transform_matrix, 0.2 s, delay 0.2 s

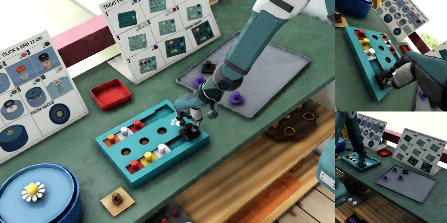R 517 275 886, 0 2 -100, 88 47 1, 6, tips 16 30 125, 16 59 126, 6 44 68. Camera -222 764 1785, 63 -36 -68, -57 -82 -9
matrix: -0.468 0.884 0.000 0.517 0.884 0.468 0.021 0.275 0.019 0.010 -1.000 0.886; gripper: 0.006; thumb: 0.016 0.030 0.125; index: 0.016 0.059 0.126; middle: 0.006 0.044 0.068

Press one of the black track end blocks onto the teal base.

matrix: -0.466 0.885 0.002 0.517 0.885 0.466 0.019 0.275 0.016 0.011 -1.000 0.878; gripper: 0.000; thumb: 0.017 0.036 0.123; index: 0.017 0.054 0.125
